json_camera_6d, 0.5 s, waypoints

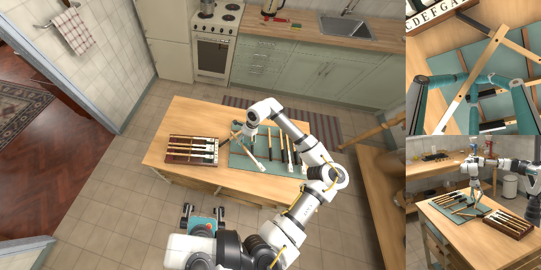R 242 54 878, 0 53 85, 84 -46 28, 6, tips 0 -15 199, 4 5 198, -5 5 197. Base. Camera 907, -1 -47 -88
{"arm": {"position": [0.242, 0.054, 0.878], "rotation": [-0.536, -0.717, 0.445, 0.844, -0.457, 0.280], "gripper": 0.006, "thumb": [0.000, -0.015, 0.199], "index": [0.004, 0.005, 0.198], "middle": [-0.005, 0.005, 0.197]}, "base": [0.000, 0.000, 0.000]}

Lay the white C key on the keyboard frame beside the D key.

{"arm": {"position": [0.098, 0.079, 0.865], "rotation": [-0.858, -0.424, 0.290, 0.512, -0.736, 0.442], "gripper": 0.012, "thumb": [0.000, 0.008, 0.191], "index": [-0.007, -0.014, 0.190], "middle": [0.006, -0.012, 0.190]}, "base": [0.000, 0.000, 0.000]}
